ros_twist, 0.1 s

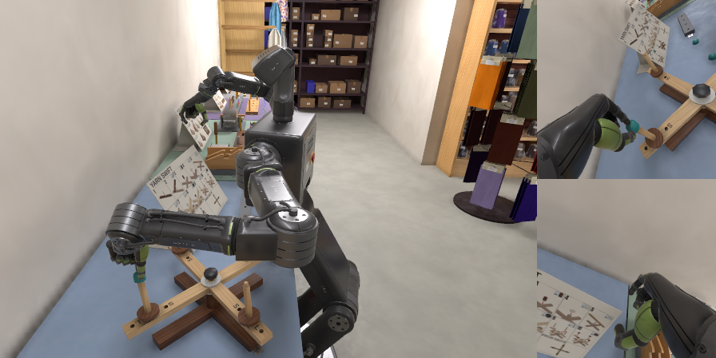R 460 -265 375, 1 1 -100, 100 0 1, 39, tips 15 10 115, 15 84 115, 6 43 74, -10 41 66, -21 39 60. L 238 472 243, 3 -2 -100, -71 70 -4, 3, tips 15 -36 125, 15 -64 127, 6 -44 74, -10 -40 66, -22 -39 59. Base. Camera -213 1007 772, 24 -88 -42, -96 -27 1

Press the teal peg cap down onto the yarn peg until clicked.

right_twist: {linear: {x: 0.000, y: 0.000, z: 0.000}, angular: {x: 0.00, y: 0.00, z: 0.00}}
right_gripper: {position: 0.039}
right_thumb: {thumb_x: 0.000, thumb_y: 0.000, thumb_z: 0.000}
right_index: {index_x: 0.000, index_y: 0.000, index_z: 0.000}
right_middle: {middle_x: 0.000, middle_y: 0.000, middle_z: 0.000}
right_ring: {ring_x: 0.000, ring_y: 0.000, ring_z: 0.000}
right_little: {little_x: 0.000, little_y: 0.000, little_z: 0.000}
left_twist: {linear: {x: -0.005, y: 0.009, z: -0.003}, angular: {x: 0.00, y: 0.00, z: 0.00}}
left_gripper: {position: 0.004}
left_thumb: {thumb_x: 0.000, thumb_y: 0.000, thumb_z: 0.000}
left_index: {index_x: 0.003, index_y: 0.017, index_z: -0.003}
left_middle: {middle_x: 0.000, middle_y: 0.000, middle_z: 0.000}
left_ring: {ring_x: 0.000, ring_y: 0.000, ring_z: 0.000}
left_little: {little_x: 0.000, little_y: 0.000, little_z: 0.000}
cmd_vel: {linear: {x: 0.000, y: 0.000}, angular: {z: 0.00}}
